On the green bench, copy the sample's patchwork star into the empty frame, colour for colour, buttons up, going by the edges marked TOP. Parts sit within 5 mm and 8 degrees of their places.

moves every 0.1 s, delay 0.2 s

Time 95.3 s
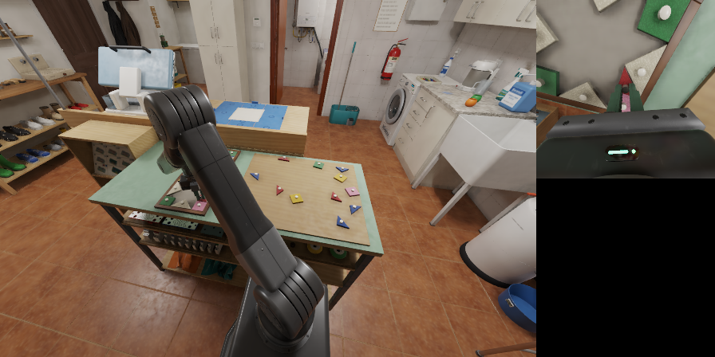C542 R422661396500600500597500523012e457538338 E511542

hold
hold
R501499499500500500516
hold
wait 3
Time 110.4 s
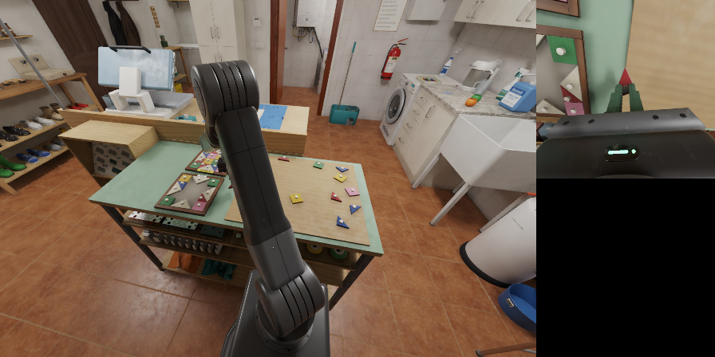C542 R455648407501600500600499495011e476529340 E511542

R446499495500513501500
R446499496500513501500
R446499496500513501500
R446499496500513500500
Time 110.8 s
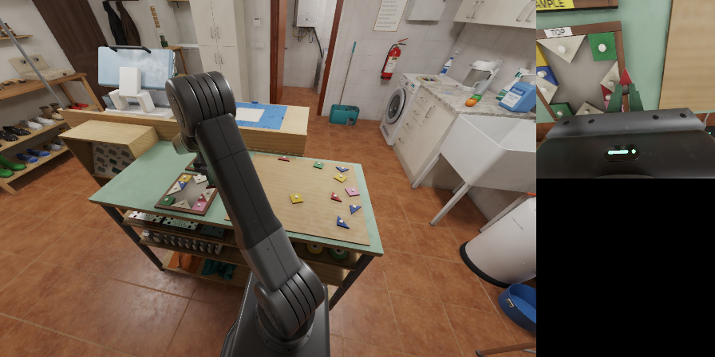C542 R434648405500600500597500478011e468533339 E511542

R446499496501512500500
R447500496501512501500
R447502495500511501500
R450506496500509501500
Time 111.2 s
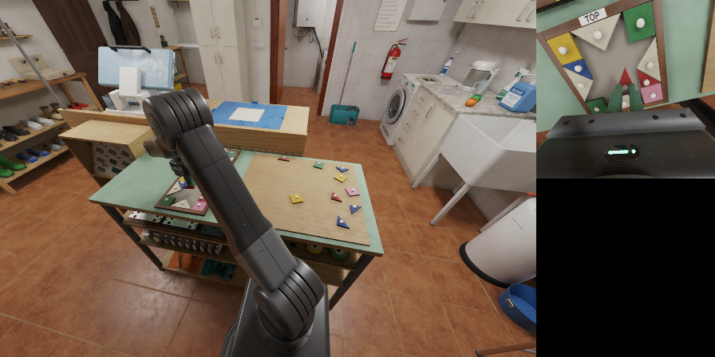C542 R409648404501600500591499459011e455540339 E511542

R464514497500505501500
R481518498500502501500
R493512499
hold
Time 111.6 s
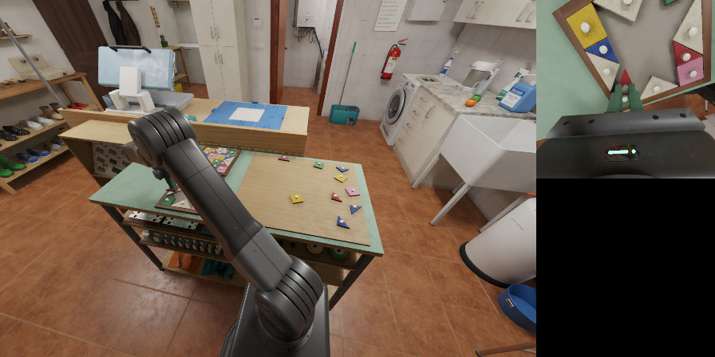C542 R391653403500600500586500449011e444550339 E511542

hold
hold
R501505500
R501510501
R500512500
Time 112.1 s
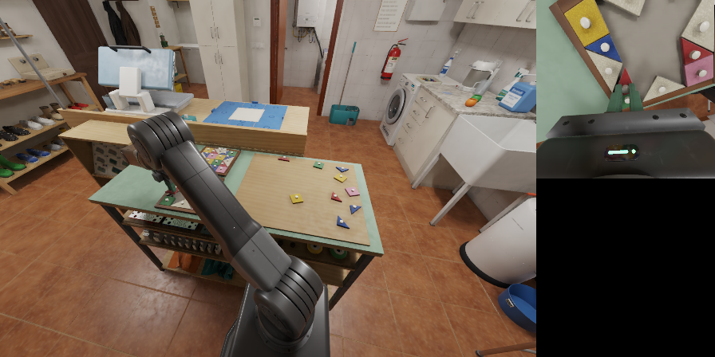C542 R389655403499600500586500449011e442553340 E511542

R500510499
R499507498
R498505499
R499503499
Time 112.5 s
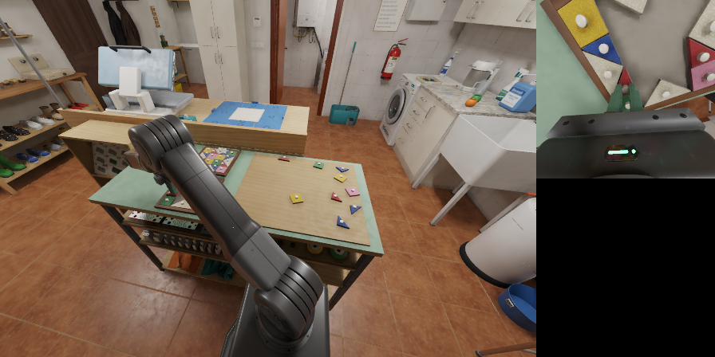C542 R389660403500600500586500449011e441555341 E511542

R500502499
hold
hold
R501500499500500500517
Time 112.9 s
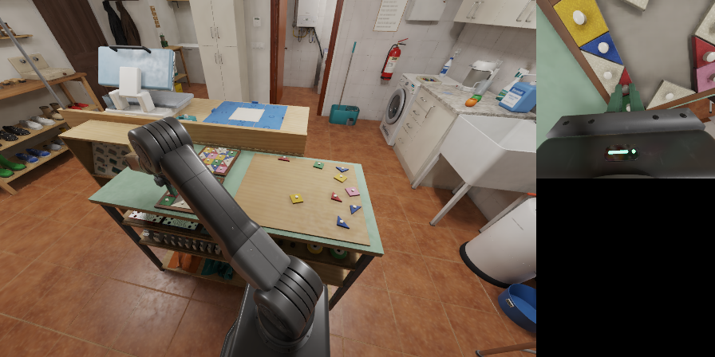C542 R389662403500600500586500449011e440556341 E511542

hold
hold
hold
hold
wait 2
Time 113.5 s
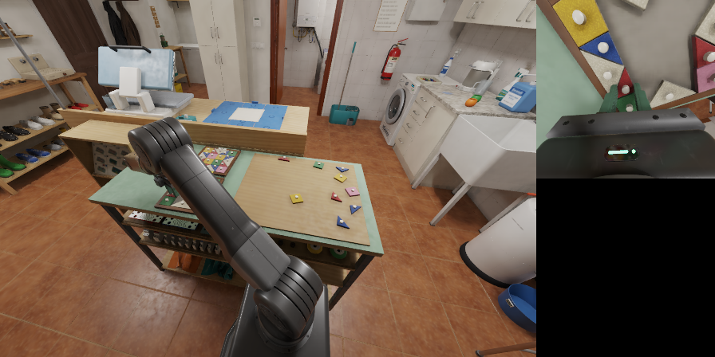C542 R389662403500600500586500449028e440556341 E511542

hold
R501487499
R504475501
R515468507
R528470514
R539480520
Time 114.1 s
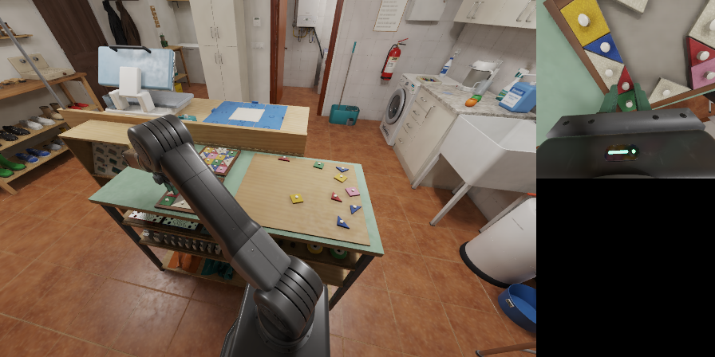C542 R390655404500600500586500449028e444551340 E511542

R545491523500499500500
R547497524
R547499523500499499500
R547499523
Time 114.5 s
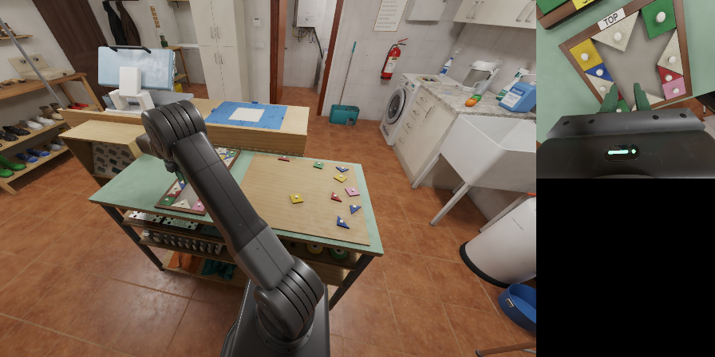C542 R407648413499600500587501450028e454546345 E511542

R547499524500499500500
R548499524
R547499524
R547499524
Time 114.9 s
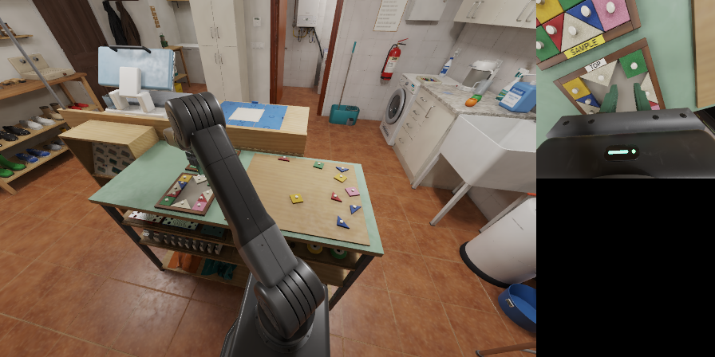C542 R425648422500600500587500451028e461544349 E511542

R547499523501499499500
R547499523
R547499523500499500500
R547499524
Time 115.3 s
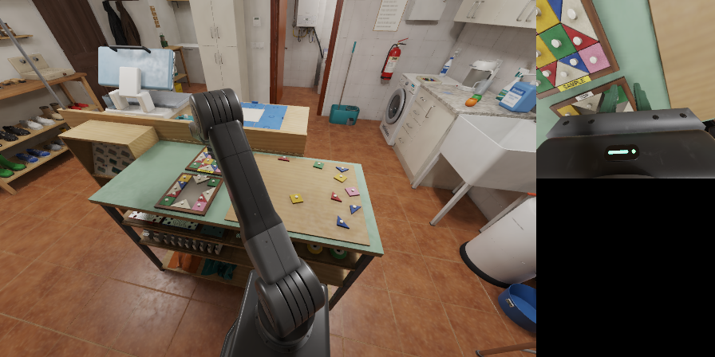C542 R448648434500600500588500452028e473545357 E511542

R547499524
R547499523500499500500
R547499523
R547499524
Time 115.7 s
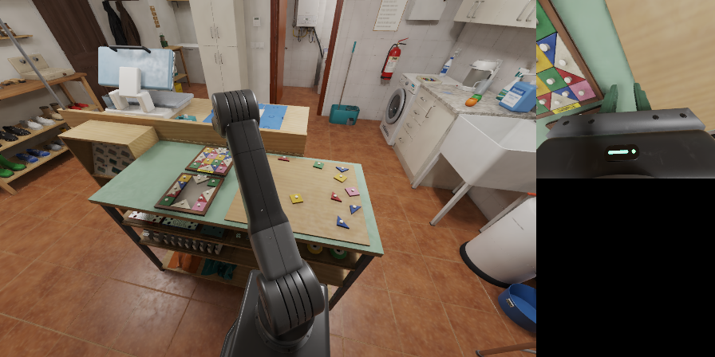C542 R466648444500600500588500452028e480547362 E511542

R547499524501499499500
R547499523
R546499523
R547499524500499500500
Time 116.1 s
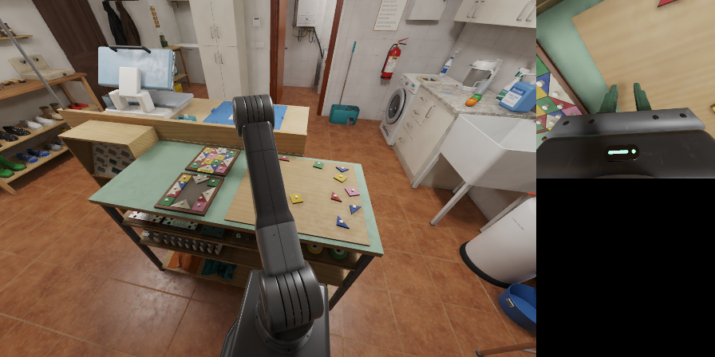C542 R489648456500600500589500454028e492554371 E511542

R547500524
R546501523
R543504521
R533510516
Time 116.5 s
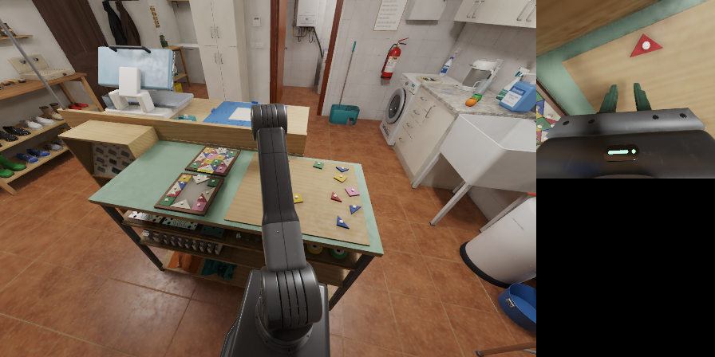C542 R510648467500600499589500455028e502564379 E511542

R520514509
R509509503
hold
R500499499
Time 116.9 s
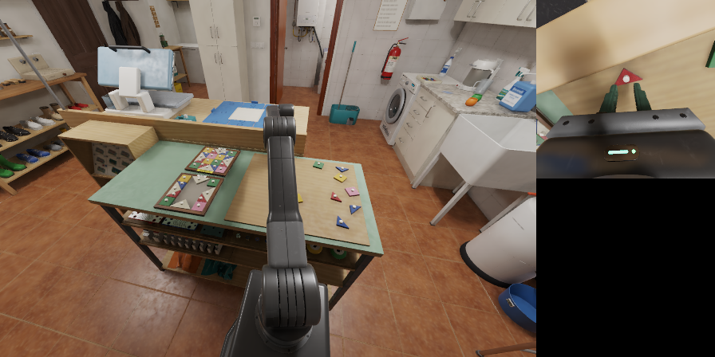C542 R521652473500600499589500455028e507573383 E511542

hold
R499500499
R499503499
R500508500
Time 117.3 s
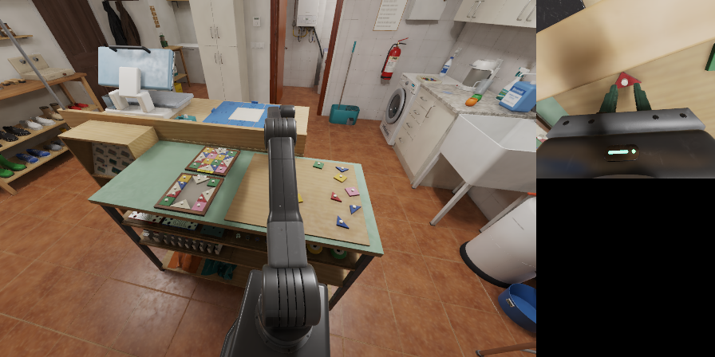C542 R522653473500600500589500455028e508573384 E511542

R500512500
R500513500
R499511499
R500509499
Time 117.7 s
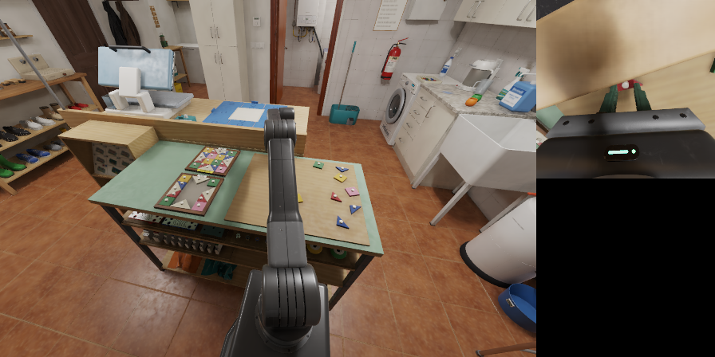C542 R522656473500600500589500455028e507575385 E511542

R500505499
hold
hold
hold
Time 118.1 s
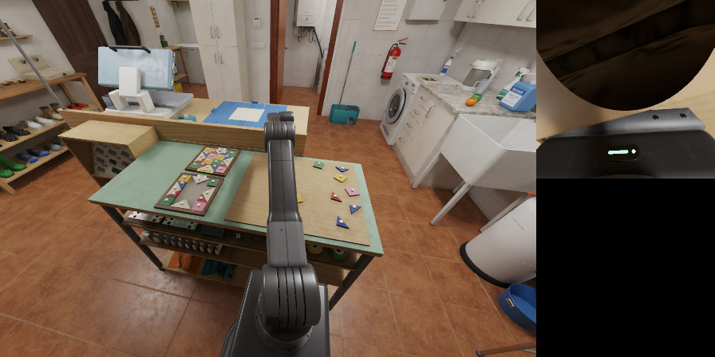C542 R522661474500600500589500455028e507577385 E511542

hold
hold
R500498498
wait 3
R500500499500500500472
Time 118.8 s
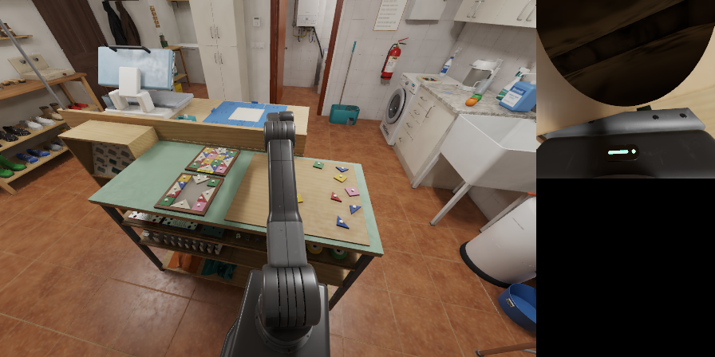C542 R522660473500600500589500455028e507576385 E511542

hold
hold
hold
hold
R501499499
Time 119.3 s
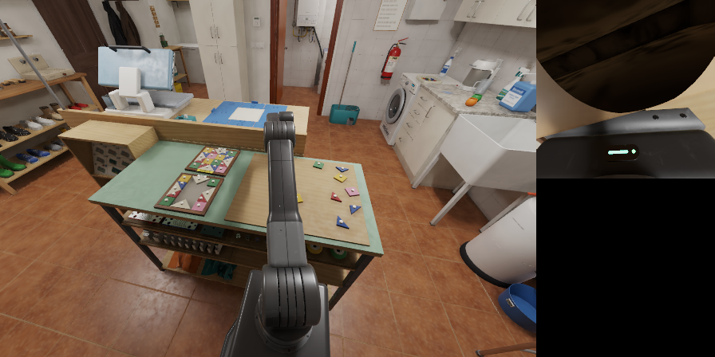C542 R521661473500600500589500455012e507577385 E511542

hold
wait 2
R499487498
R496475496500499500500
R485470489501498500500
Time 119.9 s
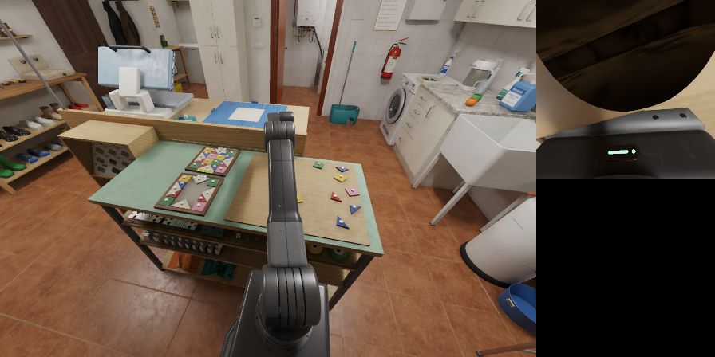C542 R522660473500600499589500455012e507577385 E511542

R472473481500496500500
R462482475500493500500
R458493472500492500500
R457498471500491500500
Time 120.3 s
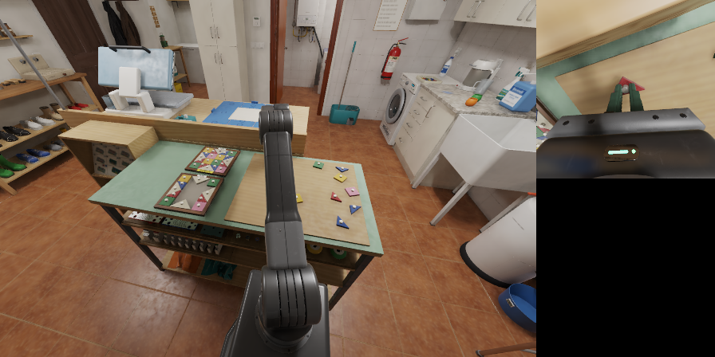C542 R510648467500600500592500461012e501562378 E511542

R457499471499490500500
R456499471499490500500
R456499471500491501500
R457499471500491501500
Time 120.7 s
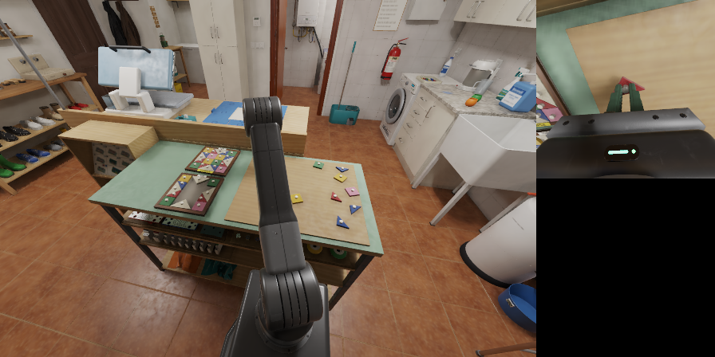C542 R494648456501600500596499473012e494553371 E511542

R457499471500491500500
R457499472500491500500
R457499471500490500500
R457498471500490501500
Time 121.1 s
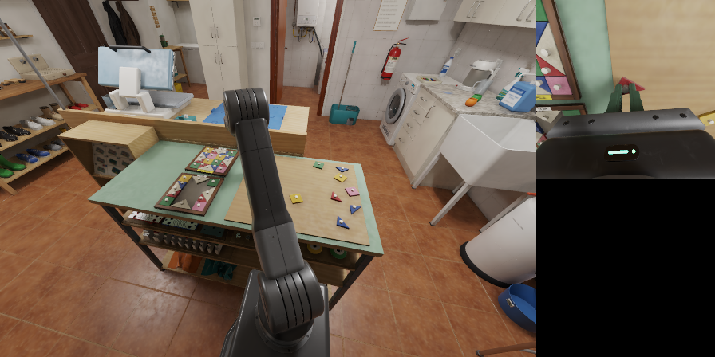C542 R474648444501600500599499486012e485546363 E511542

R457499471500491501500
R457499472500491500500
R457499472499490500500
R457499471500490500500
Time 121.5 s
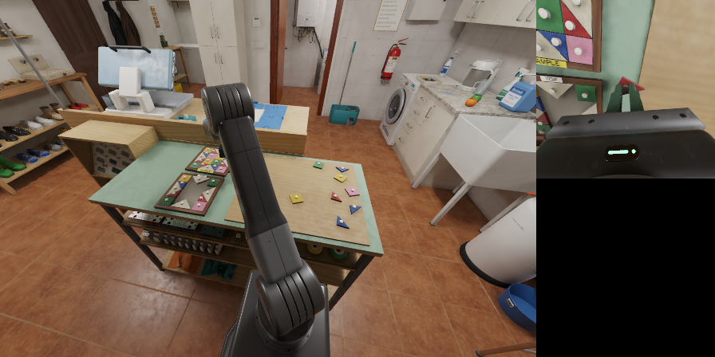C542 R455648431500600501600500501012e476541355 E511542

R457499471500491501500
R457499471500491501500
R457499471500491500500
R457499471500491500500
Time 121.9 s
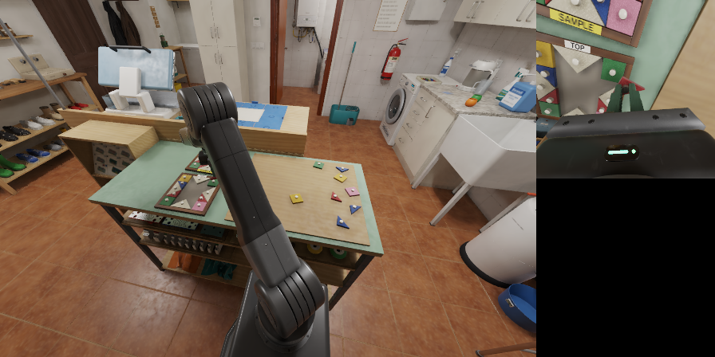C542 R435648419500600500599500516012e467539348 E511542

R457499472500490500500
R457499472500490501500
R457499471500491501500
R458502471500493500500
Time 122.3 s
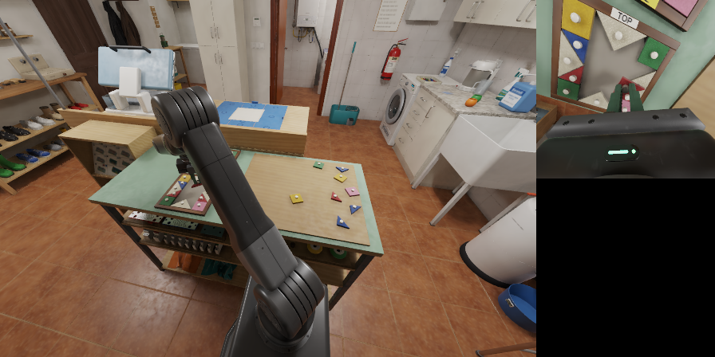C542 R416648407501600501595499530012e458540341 E511542

R461507474499495500500
R472513482
R485517490500499501500
R495511495
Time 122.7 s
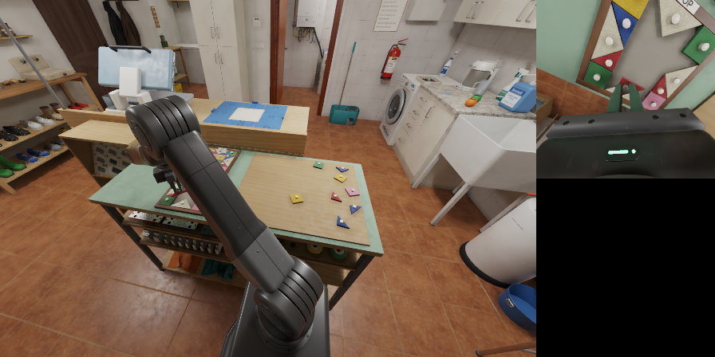C542 R397652395501600500592499539012e447544335 E511542

R500504498
hold
hold
hold
hold
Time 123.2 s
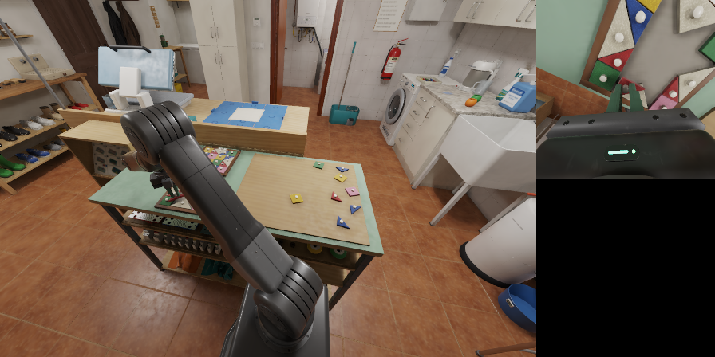C542 R395655394500600500592500540012e446545335 E511542

R501499500
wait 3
R501504500
R501509501
R501511501
R501510500
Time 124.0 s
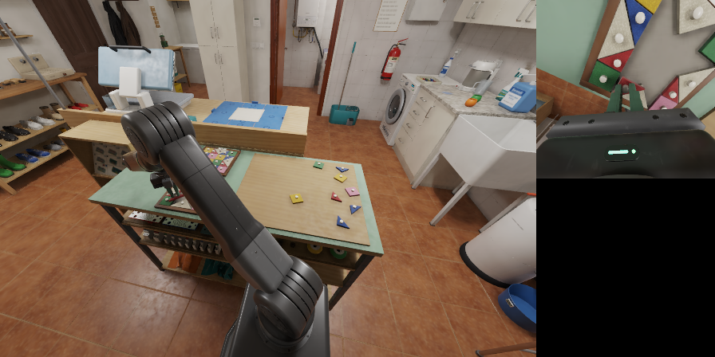C542 R395656395500600500592500540012e445545335 E511542

R500508497
R498505495
R498503496
R500502498
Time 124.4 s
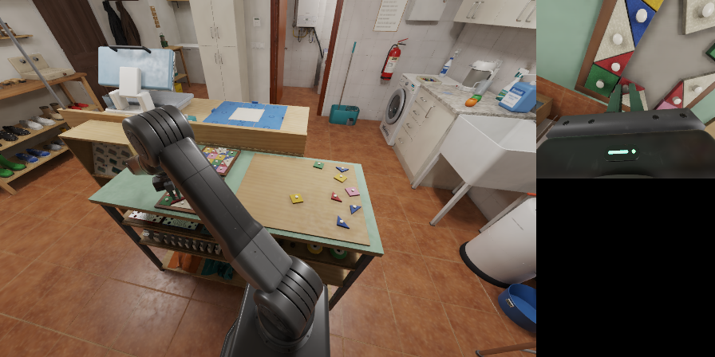C542 R395660395500600500592500540012e444548336 E511542

R501501499
hold
hold
R501499499500500500516
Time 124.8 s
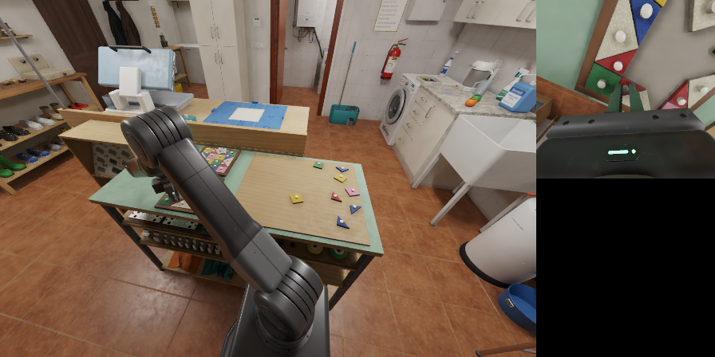C542 R395662394500600500592500540012e443548336 E511542

hold
hold
hold
hold
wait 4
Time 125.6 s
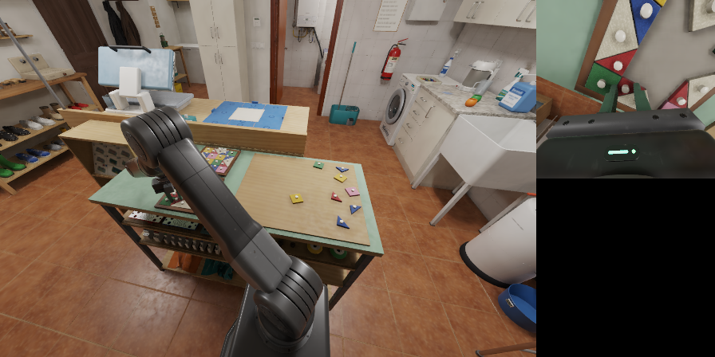C542 R395662394500600500592500540028e443548336 E511542

hold
R502487499
R506475498
R519469496
R534471494
R546481492
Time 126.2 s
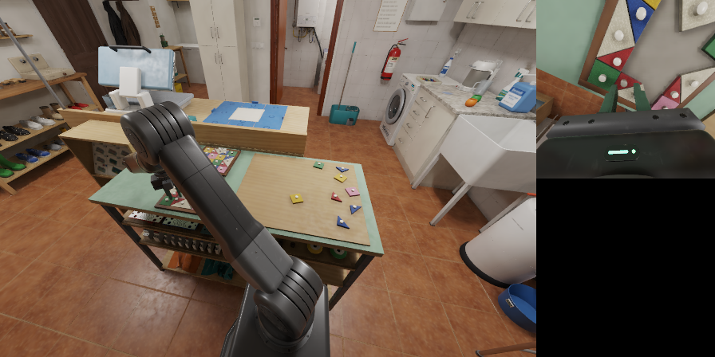C542 R399653393500600500592500540028e448542334 E511542

R552492490
R553498490
R553499490
R554499490
